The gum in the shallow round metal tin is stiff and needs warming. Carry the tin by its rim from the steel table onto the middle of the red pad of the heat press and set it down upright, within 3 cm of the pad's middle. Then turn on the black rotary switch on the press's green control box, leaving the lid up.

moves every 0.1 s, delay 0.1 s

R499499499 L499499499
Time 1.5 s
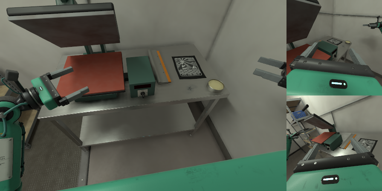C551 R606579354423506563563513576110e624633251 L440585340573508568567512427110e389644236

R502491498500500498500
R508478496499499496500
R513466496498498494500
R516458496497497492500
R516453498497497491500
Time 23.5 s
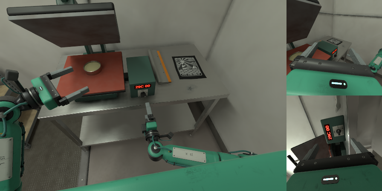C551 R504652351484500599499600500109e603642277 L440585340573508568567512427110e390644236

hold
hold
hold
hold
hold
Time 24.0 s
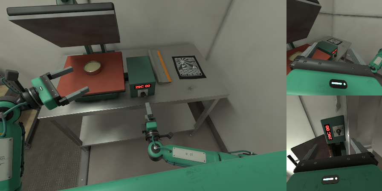C551 R504652351484500599499600500109e603642277 L440585340573508568567512427110e389644236

hold
hold
hold
hold
hold
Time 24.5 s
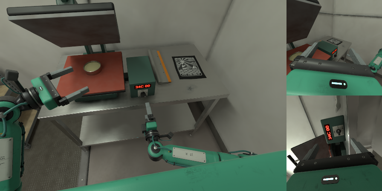C551 R504652351484500599499600500109e603642277 L440585340573508568567512427110e389644236

hold
hold
hold
hold
hold
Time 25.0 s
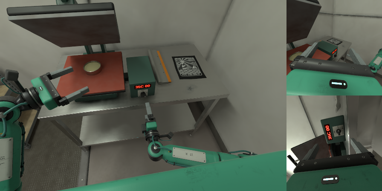C551 R504652351484500599499600500109e603642277 L440585340573508568567512427110e389644236

done
